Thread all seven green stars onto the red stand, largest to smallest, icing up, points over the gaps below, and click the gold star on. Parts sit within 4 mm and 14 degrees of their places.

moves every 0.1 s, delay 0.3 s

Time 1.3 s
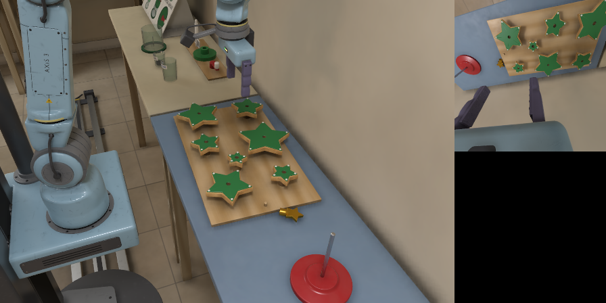C539 R501611444500600500465500594072e422551428

hold
R500500501498497499500
R501500502494493497483
R501504506492490495500
R500511509491489495500
R500517513491489495500
R501521516491490495500
R501524517491490495500
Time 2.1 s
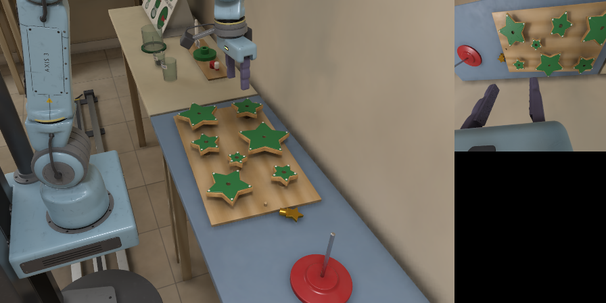C539 R501613446506599491455510589055e421550428

R501525518492490495500
R500525519493491495500
R500526519493492495500
R501526518493492496500
R501527518493492496500
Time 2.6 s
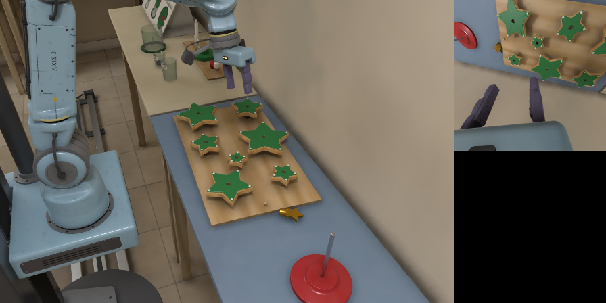C539 R501625455518596478441528575055e423551431

R500526519493492496500
R500526519493491496500
R501526518493491496500
R501526518493491496500
R500526517493491495500
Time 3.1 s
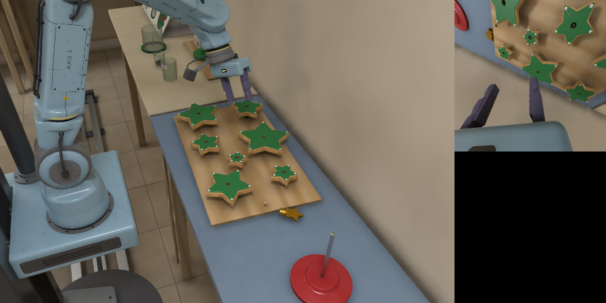C539 R502639465529590469433542561055e429553437

R501524516492490495500
R501522514491489495500
R501519511491489495500
R501516507492491495500
R501513505494493496500
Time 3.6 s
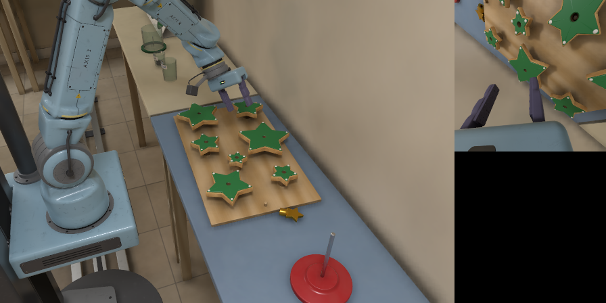C539 R502653474543582463428556541055e437557447

R500510502497495498500
R500504500499498499500
hold
hold
R500502500
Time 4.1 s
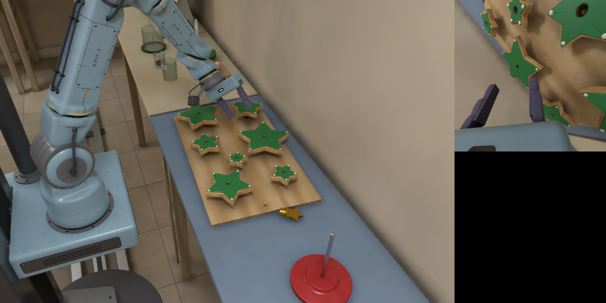C539 R503660477553575461427564524055e441561455

R500513499
R500525498
R500530498
R501528498
R504522497
